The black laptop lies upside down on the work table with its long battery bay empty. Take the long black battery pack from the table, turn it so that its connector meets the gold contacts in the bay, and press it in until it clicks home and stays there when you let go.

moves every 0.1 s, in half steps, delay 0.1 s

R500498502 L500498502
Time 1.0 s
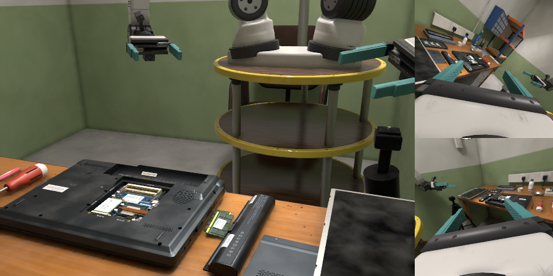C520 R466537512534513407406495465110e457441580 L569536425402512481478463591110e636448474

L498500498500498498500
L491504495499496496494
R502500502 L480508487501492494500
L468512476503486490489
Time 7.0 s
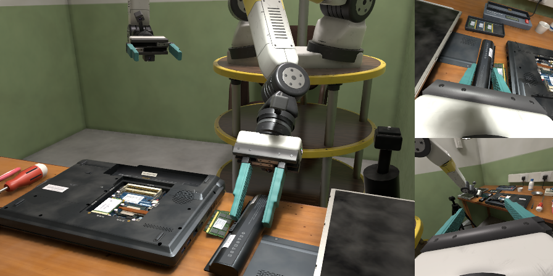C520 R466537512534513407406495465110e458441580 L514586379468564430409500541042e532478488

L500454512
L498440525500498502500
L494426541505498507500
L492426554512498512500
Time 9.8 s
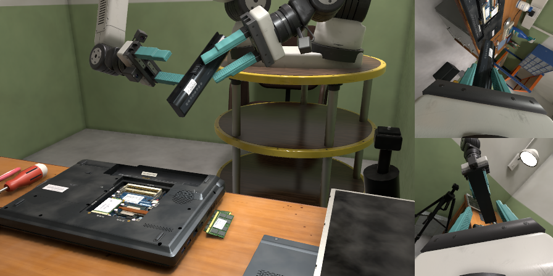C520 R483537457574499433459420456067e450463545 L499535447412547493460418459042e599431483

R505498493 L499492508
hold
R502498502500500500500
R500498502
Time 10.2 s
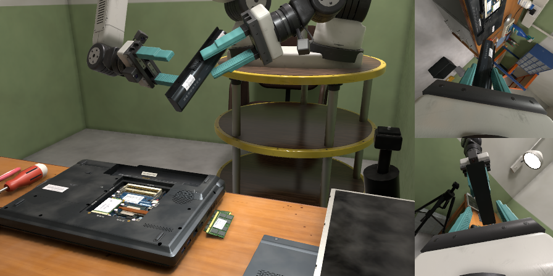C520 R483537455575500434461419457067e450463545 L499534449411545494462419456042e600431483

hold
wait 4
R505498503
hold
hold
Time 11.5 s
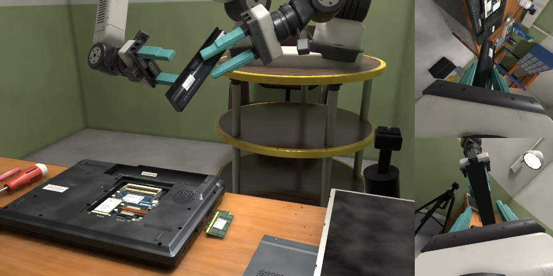C520 R486536453575499434461419457067e451463543 L499534449411545494462419456042e599431483

R534498473
R529498476
R524498482
R517498489 L502496502
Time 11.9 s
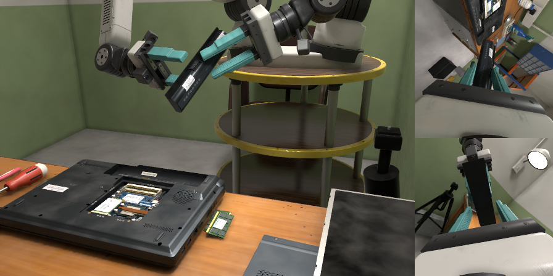C520 R492536447576500435462418457067e452463539 L499534449411545494462419456042e599431483

R509498495
hold
hold
R502498502500500500460
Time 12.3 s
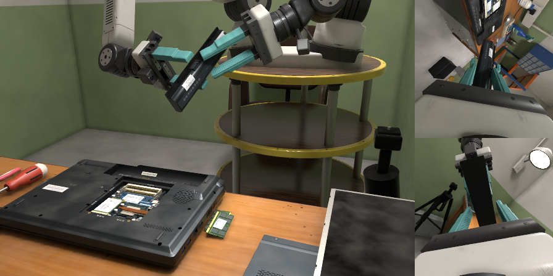C520 R494536446576500435462418457067e452463539 L499534449411545494462419456042e599431483

R502500502500500500460
R502500502500500500460
hold
R502498502500500500460
R502498502500500500490
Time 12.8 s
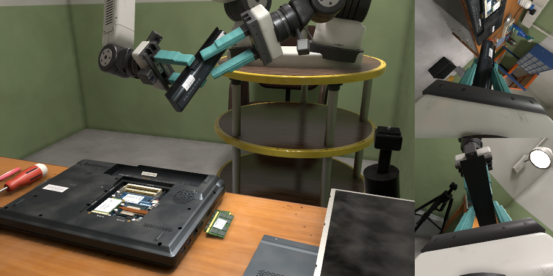C520 R494536446576500435462418457050e452463539 L499534449411545494462419456042e599431483

R502498502500500500490
R502498502500500500490
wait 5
L502498502500500500524
hold
hold
hold
hold
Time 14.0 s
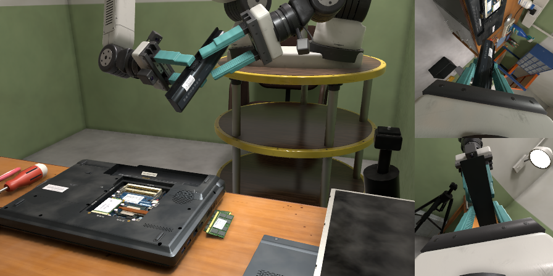C520 R494537446576500435462418456050e452463539 L499534449411545494462419456066e599431483

hold
L507496503
L514492502
L533484503500500500510
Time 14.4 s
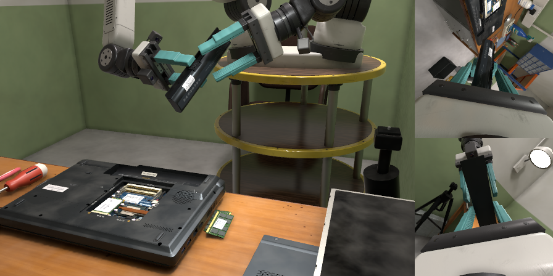C520 R494537446576500435462418456050e452463539 L500533449411545494462419456066e600430484

L553474504
R500498500500502500500 L563468503498500502525
R500500498502502502500 L565464505
R497504494509504505500 L553466504500502500527
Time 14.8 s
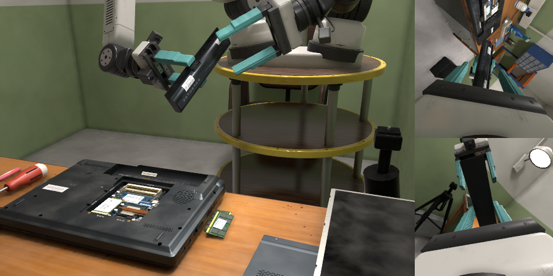C520 R493537446575501434463418456050e453463539 L512527449411544494463418457091e608424491

R495508491514506510500 L535476501
R492512487520508513500 L518486499
R489516481524510515500 L508494501
R487518480527510518500
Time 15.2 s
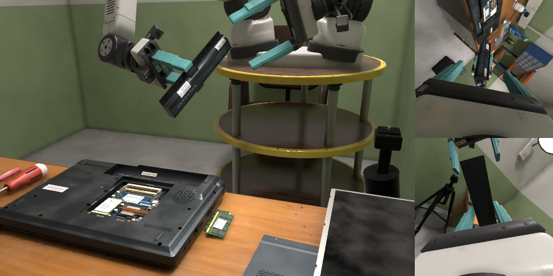C520 R491540442570518431467422446050e457455538 L517523449411545494462418457110e610422494

R487520482529510518500 L500498502
R487518482529512518500
R485518482527512518500
R485518482527510518500
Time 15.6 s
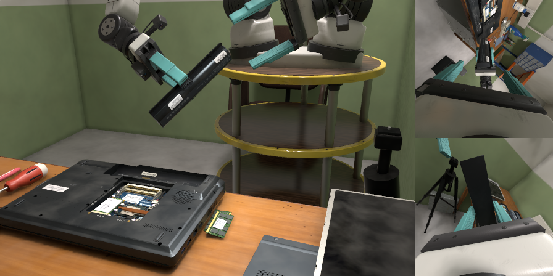C520 R489544438562539432472430434050e464448535 L517523449411545495462418457110e610422494

R483518482529510518500
R484516484529512520500
R484518484527512520500
R484516484527512518500
